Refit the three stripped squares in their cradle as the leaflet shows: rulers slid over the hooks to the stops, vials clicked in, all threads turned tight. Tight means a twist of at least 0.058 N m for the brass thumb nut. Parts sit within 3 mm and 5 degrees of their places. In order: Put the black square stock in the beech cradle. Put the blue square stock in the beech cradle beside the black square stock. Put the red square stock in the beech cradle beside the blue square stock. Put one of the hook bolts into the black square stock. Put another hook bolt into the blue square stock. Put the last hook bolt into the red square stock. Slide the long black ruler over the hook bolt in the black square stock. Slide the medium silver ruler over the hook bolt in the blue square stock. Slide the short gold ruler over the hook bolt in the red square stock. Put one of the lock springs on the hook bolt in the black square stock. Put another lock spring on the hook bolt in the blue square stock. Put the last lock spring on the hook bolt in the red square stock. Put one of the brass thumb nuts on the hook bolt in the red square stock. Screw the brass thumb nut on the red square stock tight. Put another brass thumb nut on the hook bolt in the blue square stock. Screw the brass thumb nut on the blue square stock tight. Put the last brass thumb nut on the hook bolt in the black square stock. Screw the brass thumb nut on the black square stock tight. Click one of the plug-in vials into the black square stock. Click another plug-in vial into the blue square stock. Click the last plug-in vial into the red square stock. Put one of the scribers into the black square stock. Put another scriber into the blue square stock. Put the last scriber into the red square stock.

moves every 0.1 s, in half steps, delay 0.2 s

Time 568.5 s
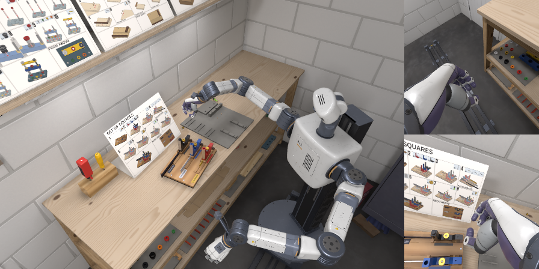C544 R479754557479595476433504574009t517530607i518564608m506544574r490540567l478539560e561741605 L512803387495591542575476562018t515469624i521436625m504437625r488436622l473434610e615752364

R487518624513524486500
R487524622513522486500
R487528622513522486500
R487534620511522486500
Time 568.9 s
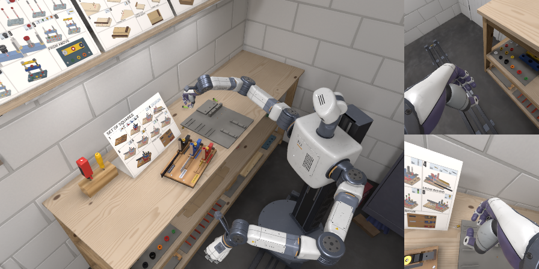C544 R476757582485598486446504584009t517530607i518564608m506544574r490540567l478539560e564742607 L512803387495591542575476562018t515469624i521436625m504437625r488436622l473434610e615752364

R486538617510522488500e502500500
R486546615509522487500e496496497
R487552613509522487500
R487562612509520485500
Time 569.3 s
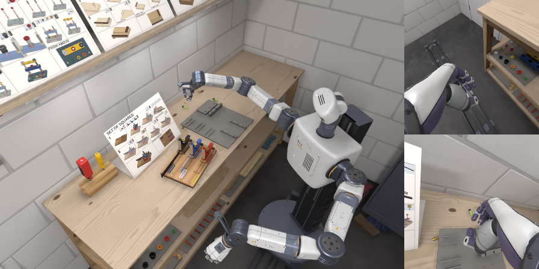C544 R474764606494600495459502591009t517530607i518564608m506544574r490540567l478539560e564743607 L512803387495591542575476562018t515469624i521436625m504437625r488436622l473434610e615752364

R486570603509518487500
R489582591506516489500
R491594582506516491500
R492602562505512493500
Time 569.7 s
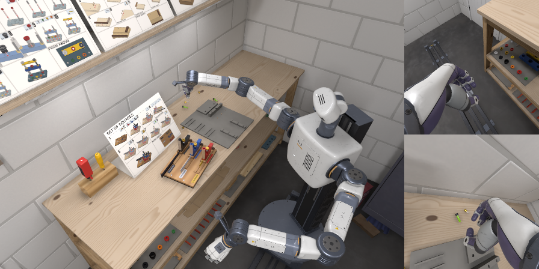C544 R472776627503600499471502596009t517530607i518564608m506544574r490540567l478539560e560744604 L512803387495591542575476562018t515469624i521436625m504437625r488436622l473434610e615752364

R491602545505508495500
R494582523503504496500
R496558509
R500530502
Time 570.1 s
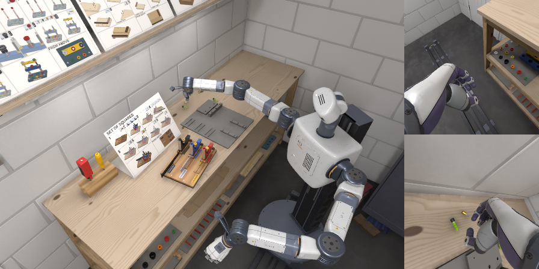C544 R471795639509600502479500598009t517530607i518564608m506544574r490540567l478539560e555748600 L512803387495591542575476562018t515469624i521436625m504437625r488436622l473434610e615752364

hold
hold
hold
R494514499
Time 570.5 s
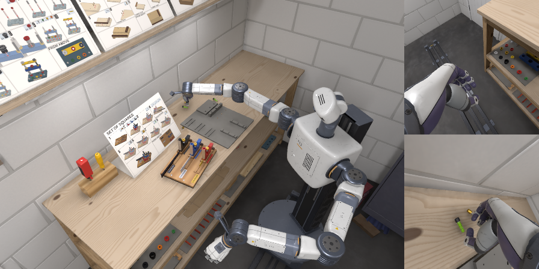C544 R471801640509600502479500598009t517530607i518564608m506544574r490540567l478539560e555749600 L512803387495591542575476562018t515469624i521436625m504437625r488436622l473434610e615752364

R490530498500502502500
R488540498
R488538498
R492528500500502500500
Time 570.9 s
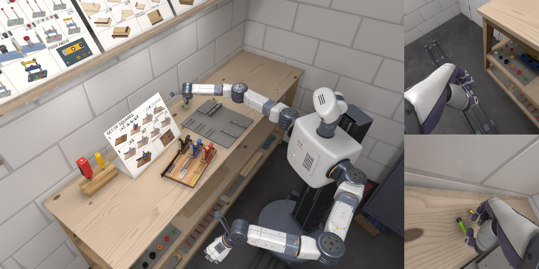C544 R470804639508600502480500598009t517530607i518564608m506544574r490540567l478539560e553750598 L512803387495591542575476562018t515469624i521436625m504437625r488436622l473434610e615752364

R496520499
R500514500
R500512500
hold
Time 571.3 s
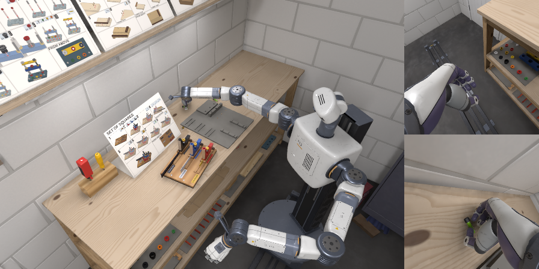C544 R469810639508600501481500598009t517530607i518564608m506544574r490540567l478539560e551752596 L512803387495591542575476562018t515469624i521436625m504437625r488436622l473434610e615752364

hold
hold
Rt500505500i500495500
hold
Ri501495500
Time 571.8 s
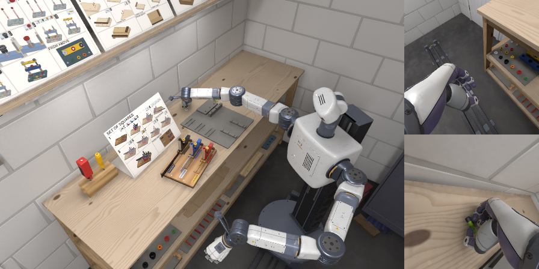C544 R469811639508600501481500598008t517530607i518563608m506544574r490540567l478539560e551752596 L512803387495591542575476562018t515469624i521436625m504437625r488436622l473434610e615752364

Ri501495500
Rt500501499i500495500
Rt500497499i499500500
Rt500500498i500499499m500500499r500500499l501500499
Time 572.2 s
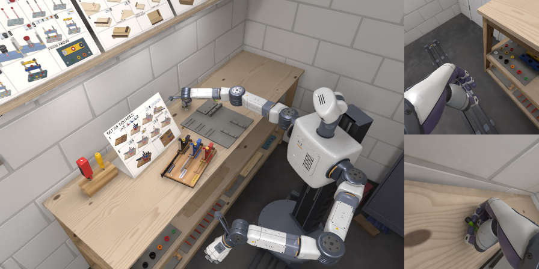C544 R469811639508600501481500598001t517535607i519557608m506544574r490540567l478539560e551752595 L512803387495591542575476562018t515469624i521436625m504437625r488436622l473434610e615752364

Rt501503498i501498498m500500497r500500497l501500497
R500502500i501497499
Rm500500497r500500497l501500497
R500498500t500503499i500497499m500500497r500500497
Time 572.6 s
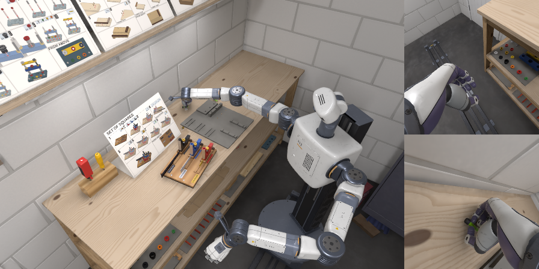C544 R469811639508600501481500598000t518535605i519556607m506544572r490540565l479539558e551752595 L512803387495591542575476562018t515469624i521436625m504437625r488436622l473434610e615752364

R500492500i500497499m500500497r500500497l500500498e500488502
R500480500m500500497r500500497l500500498
R500466502m500500497r500500497l500500498
R502466500t500503499i500497499m500500497r500501498l500501498
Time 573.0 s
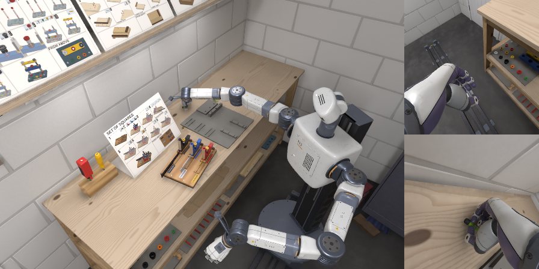C544 R469810639508600501481500598000t517535605i519555607m507544569r490540561l479539555e551751596 L512803387495591542575476562018t515469624i521436625m504437625r488436622l473434610e615752364

Rm500500497
hold
Rt501504499r499501499l500501499
hold
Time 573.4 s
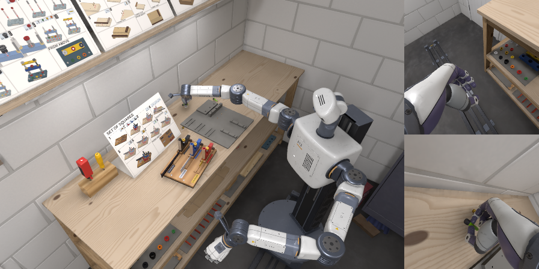C544 R469805639508600501481500598000t517535606i519555607m507544565r491541559l479540553e552749596 L512803387495591542575476562018t515469624i521436625m504437625r488436622l473434610e615752364

R500494500t501505498i501496498r500501499
R500470500t501506497i501494497m500501499r500501499
R498442500l500500499
R500410492500496500500r500501498
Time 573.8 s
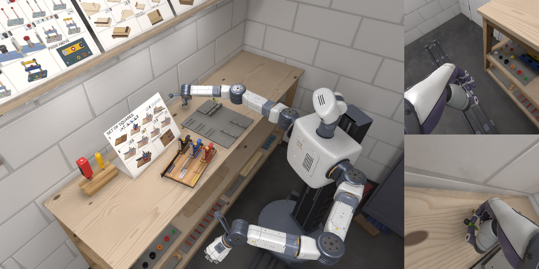C544 R469804639508600501481500598000t517536606i519555607m507544564r490542558l478541552e552749596 L512803387495591542575476562018t515469624i521436625m504437625r488436622l473434610e615752364

R498390479500492500500m500500499
R496392455500484500500l500501499
R493410427500476500500
R492438403500466500500
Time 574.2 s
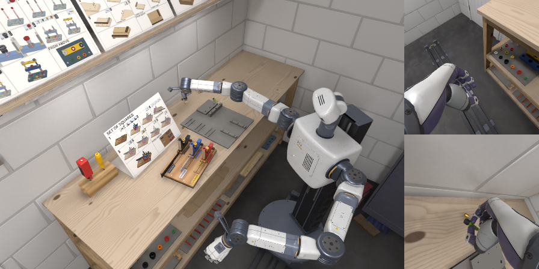C544 R468787637508600501477500597000t517536606i519554607m507545563r490543556l478541551e553743598 L512803387495591542575476562018t515469624i521436625m504437625r488436622l473434610e615752364

R491458386500460500500
R491474378500456498500
R489484376500456498500e504494503
R489492376500456500500e498494500
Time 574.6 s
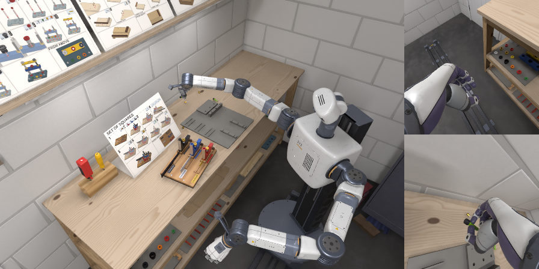C544 R467775618507600504456500590000t517536606i519554607m507545563r490543556l478542551e557742601 L512803387495591542575476562018t515469624i521436625m504437625r488436622l473434610e615752364

R489494376498458500500e497492495
R489496374498456500500
R489496376498456500500
R491500378498456500500
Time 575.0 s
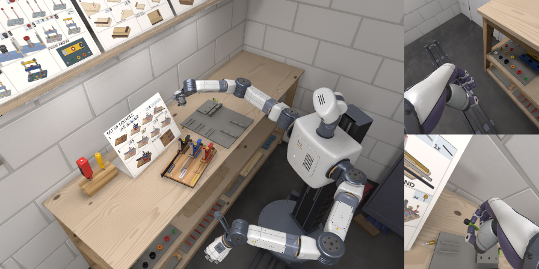C544 R465773594506600506432499573000t517536606i519554607m507545563r490543556l478542551e556741600 L512803387495591542575476562018t515469624i521436625m504437625r488436622l473434610e615752364

R491500378498456500500
R489500378500456500500
R489500378500458500500
R489500376500458500500e472490466
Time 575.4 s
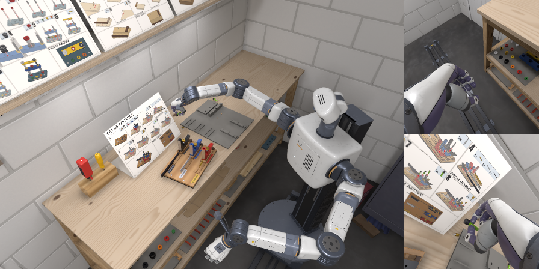C544 R463772570504600507413500550000t517536606i519554607m507545563r490543556l478542551e552741596 L512803387495591542575476562018t515469624i521436625m504437625r488436622l473434610e615752364

R491498378498456500500e469486461
R491500376498456500500
R491500376498456500500
R489502378500456500500
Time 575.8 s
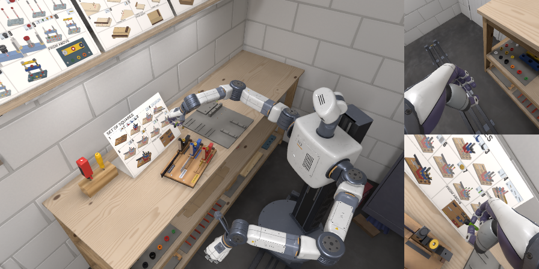C544 R461772546502600508403500523000t517536606i519554607m507545563r490543556l478542551e546739589 L512803387495591542575476562018t515469624i521436625m504437625r488436622l473434610e615752364

R489502378500456500500
R489504376500456500500
R491504378498458502500e470494441
R491506378498458502500
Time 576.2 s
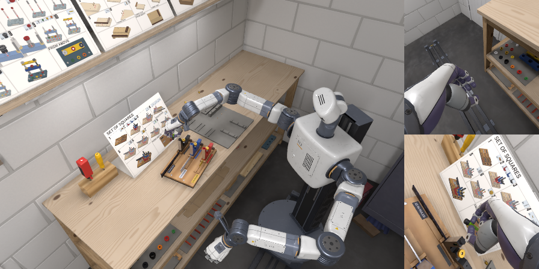C544 R459773522500600509400500493000t517536606i519554607m507545563r490543556l478542551e539739578 L512803387495591542575476562018t515469624i521436625m504437625r488436622l473434610e615752364

R491508378498456500500
R491512378500456500500
R490518380500458500500
R490528382500458502500
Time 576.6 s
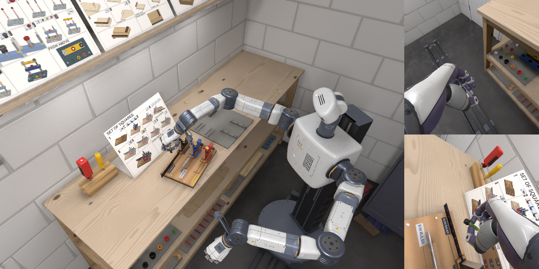C544 R457774498498600508406500465000t517536606i519554607m507545563r490543556l478542551e533739564 L512803387495591542575476562018t515469624i521436625m504437625r488436622l473434610e615752364

R491542388498460502500e479518417
R492568405498466502500
R493590429500476500500
R496608458500486500500
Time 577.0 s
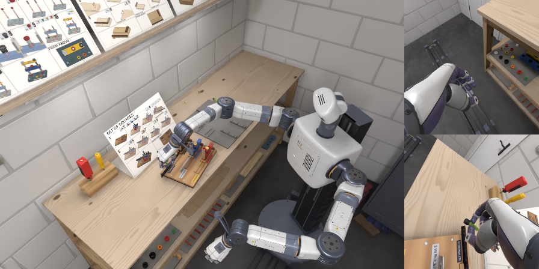C544 R455780476495600507420500440000t517536606i519554607m507545563r490543556l478542551e529742548 L512803387495591542575476562018t515469624i521436625m504437625r488436622l473434610e615752364

R497606481
R501588496498498502500
R500558500
R500528500e502510502
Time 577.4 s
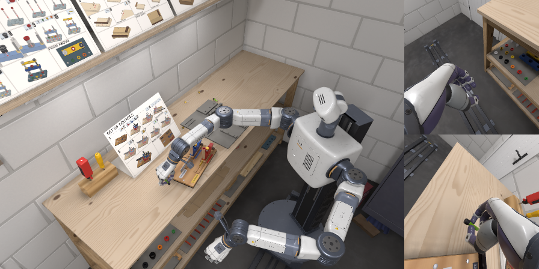C544 R454800468495600506425500433000t517536606i519554607m507545563r490543556l478542551e529753543 L512803387495591542575476562018t515469624i521436625m504437625r488436622l473434610e615752364

R500512500e500500500
Re500494502
R500500502
hold
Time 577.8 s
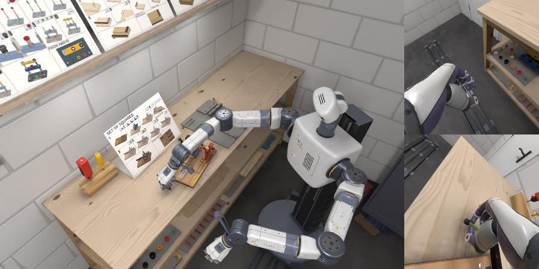C544 R454806468494600506426499433000t517536606i519554607m507545563r490543556l478542551e529754543 L512803387495591542575476562018t515469624i521436625m504437625r488436622l473434610e615752364

hold
hold
R500510500
R498522502502500500500
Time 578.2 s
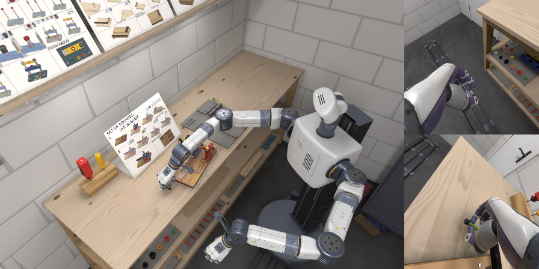C544 R454806468494600506426499433000t517536606i519554607m507545563r490543556l478542551e529753543 L512803387495591542575476562018t515469624i521436625m504437625r488436622l473434610e615752364

R498526502
R498520500
R500510498
hold
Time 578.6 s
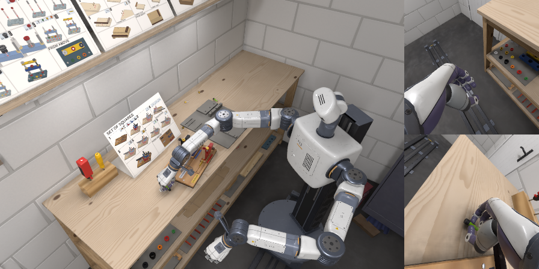C544 R453810468494600506426500433000t517536606i519554607m507545563r490543556l478542551e529755543 L512803387495591542575476562018t515469624i521436625m504437625r488436622l473434610e615752364

hold
Rt501505498i501496498
Rt500502499i500499499
Rt500499500i500501500
Rt500496501i500503500
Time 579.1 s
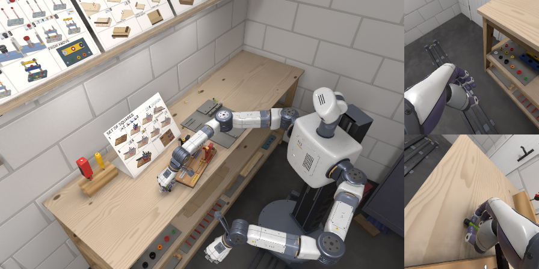C544 R454810468494600506426500433000t517536606i519554607m507545563r490543556l478542551e529755543 L512803387495591542575476562018t515469624i521436625m504437625r488436622l473434610e615752364

Rt500495501i499505500
Rt500493500i499509500m500499505r500500503l501498503
Rt500498499i499506500m500499506r500499504l501497504
Rm500500506r500498507l500499504
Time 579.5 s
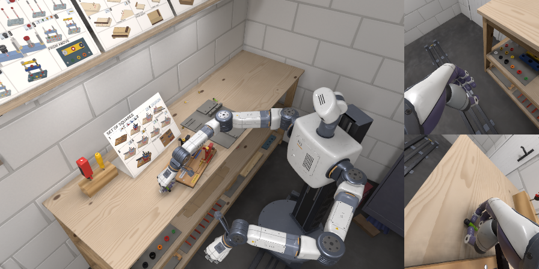C544 R454810468494600506426500433006t517531607i518559607m507545563r490543556l478542551e529755543 L512803387495591542575476562018t515469624i521436625m504437625r488436622l473434610e615752364

Rt500501500m500500506r500499504l500499503
R500492500m500500505r500500503
R500482500r500500502l500500502
R500466500l500500502
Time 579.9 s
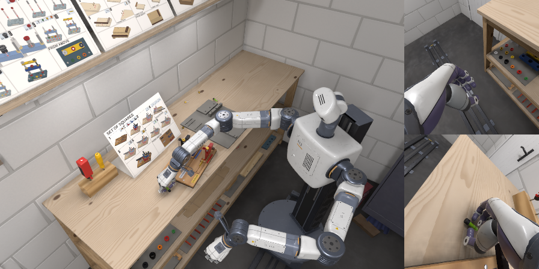C544 R454810468494600506426500433009t517530606i518564608m507544571r490541562l478540556e529755543 L512803387495591542575476562018t515469624i521436625m504437625r488436622l473434610e615752364

R500456500m500500501r500500502
R500466500l501500502
Rr500499502
hold
